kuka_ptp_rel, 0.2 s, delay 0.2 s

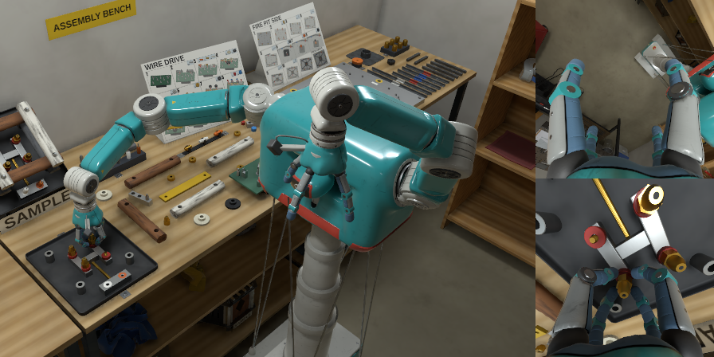R joints 63 60 -73 63 -90 74 -89, 540 -450 48, 0 0 -100, 24 -97 0, 29, tips 0 -21 123, 21 0 123, 0 21 123, -21 0 123. L joints 139 53 -102 59 -47 116 -54, 434 237 576, 0 0 -100, 0 -100 0, 126, tips 0 73 123, 73 0 123, 0 -73 123, -73 0 123. Torso joints 517. Base. Camera 1109 690 1240, -60 -51 -62, -68 73 6

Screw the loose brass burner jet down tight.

R: PTP_REL {A1 -0.06, A2 -0.09, A3 0.13, A4 -0.10, A5 -0.03, A6 0.12, A7 -21.36}
